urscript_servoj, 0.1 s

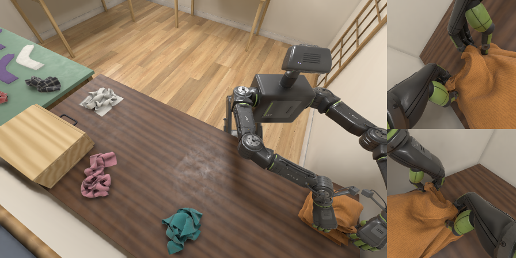R joints 95 9 -92 66 77 -57 70, 619 78 73, -10 39 -91, 99 1 -10, 18, tips 16 30 123, 21 62 126, 4 65 126, -14 62 122, -31 71 112. L joints 100 22 -102 43 115 -62 -36, 680 179 73, 2 14 -99, -63 77 10, 19, tips 16 -30 123, 22 -62 126, 3 -65 127, -15 -68 124, -31 -69 112. Torso joints 245. Base. Camera 696 -532 886, -56 6 -83, 4 100 5
servoj([1.6626, 0.1556, -1.6100, 1.1489, 1.3475, -0.9994, 1.2299]) # right
rq_move(206) # right
set_thumb([0.016, 0.030, 0.123]) # right
set_index([0.021, 0.062, 0.126]) # right
set_middle([0.004, 0.065, 0.126]) # right
set_ring([-0.014, 0.062, 0.122]) # right
set_little([-0.031, 0.071, 0.112]) # right
servoj([1.7392, 0.3858, -1.7768, 0.7430, 2.0043, -1.0782, -0.6324]) # left
rq_move(205) # left
set_thumb([0.016, -0.030, 0.123]) # left
set_index([0.022, -0.062, 0.126]) # left
set_middle([0.003, -0.065, 0.127]) # left
set_ring([-0.015, -0.068, 0.124]) # left
set_little([-0.031, -0.069, 0.112]) # left
set_torso([0.245])
set_base([0.000, 0.000, 0.0000])

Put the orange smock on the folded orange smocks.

servoj([1.6613, 0.1542, -1.6080, 1.1402, 1.3506, -0.9986, 1.2210]) # right
rq_move(93) # right
set_thumb([0.015, 0.008, 0.125]) # right
set_index([0.020, 0.084, 0.125]) # right
set_middle([0.004, 0.085, 0.125]) # right
set_ring([-0.013, 0.083, 0.121]) # right
set_little([-0.028, 0.084, 0.110]) # right
servoj([1.7386, 0.3776, -1.7741, 0.7301, 2.0048, -1.0820, -0.6356]) # left
rq_move(100) # left
set_thumb([0.015, -0.008, 0.124]) # left
set_index([0.021, -0.084, 0.124]) # left
set_middle([0.005, -0.080, 0.125]) # left
set_ring([-0.013, -0.078, 0.122]) # left
set_little([-0.028, -0.082, 0.110]) # left
set_base([0.000, 0.000, -0.0001])
